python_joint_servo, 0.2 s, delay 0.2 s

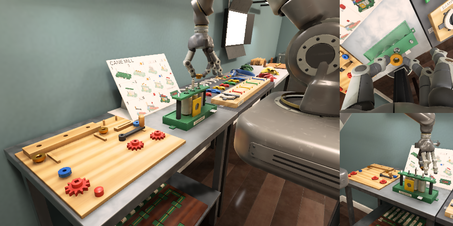R joints 6 34 -36 93 3 71 57, 546 -310 208, 0 0 -100, -58 -82 0, 29, tips 0 -28 175, 30 95 176, 0 25 177, -30 95 176. Torso joints 761. Base. Camera 26 496 384, 61 -70 -37, -75 -66 0
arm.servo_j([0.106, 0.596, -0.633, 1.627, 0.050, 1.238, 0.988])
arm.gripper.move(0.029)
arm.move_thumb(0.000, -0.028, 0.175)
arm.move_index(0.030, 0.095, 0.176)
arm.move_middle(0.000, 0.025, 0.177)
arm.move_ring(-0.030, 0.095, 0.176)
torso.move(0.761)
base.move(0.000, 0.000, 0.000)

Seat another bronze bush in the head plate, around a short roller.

arm.servo_j([0.107, 0.608, -0.630, 1.637, 0.065, 1.209, 0.993])
arm.gripper.move(0.014)
arm.move_thumb(0.000, -0.009, 0.169)
arm.move_middle(0.000, -0.003, 0.166)
arm.move_ring(-0.030, 0.096, 0.176)
